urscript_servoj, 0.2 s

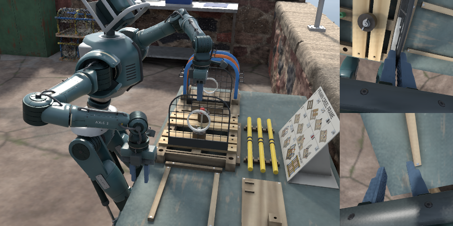R joints 91 108 -103 125 82 -80 -71, 264 -463 121, 2 0 -100, 100 -4 2, 34. L joints 121 -13 -109 65 128 -82 69, 427 -136 298, 1 0 -100, -2 -100 0, 5. Torso joints 400. Base. Camera 512 -1406 826, -14 89 -43, 99 17 2
servoj([1.5968, 1.8886, -1.8011, 2.1742, 1.4394, -1.3917, -1.2331]) # right
rq_move(177) # right
servoj([2.1123, -0.2291, -1.9004, 1.1302, 2.2423, -1.4278, 1.1966]) # left
rq_move(243) # left
set_torso([0.400])
set_base([0.000, 0.000, 0.0000])

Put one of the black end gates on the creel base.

servoj([1.5970, 1.8895, -1.8015, 2.1749, 1.4392, -1.3913, -1.2331]) # right
servoj([2.0843, -0.2301, -1.9143, 1.1537, 2.2176, -1.3963, 1.2134]) # left
rq_move(254) # left
set_base([0.000, 0.000, 0.0003])
